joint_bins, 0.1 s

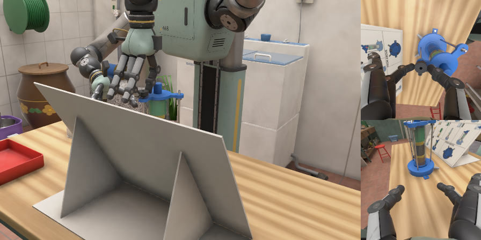R joints 35 38 -53 117 -43 -1 140, 433 92 95, 6 94 -35, 100 -6 0, 70, tips 0 -45 145, 23 101 130, 0 43 147, -23 102 129. L joints -41 134 47 108 -75 29 159, 501 310 211, 0 0 -100, -96 -28 0, 25, tips 0 23 145, 23 -90 140, 0 -20 146, -23 -91 139. Torso joints 647. Camera 969 977 438, -62 -70 -35, -75 66 2

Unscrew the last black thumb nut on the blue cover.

128 128 128 128 128 128 128 142 128 128 128 128 128 128 128 128 128 128 128 128 131 130 123 129 132 130 89 54 128 129 128 128 128 128 128 127 128 128 128 128 128
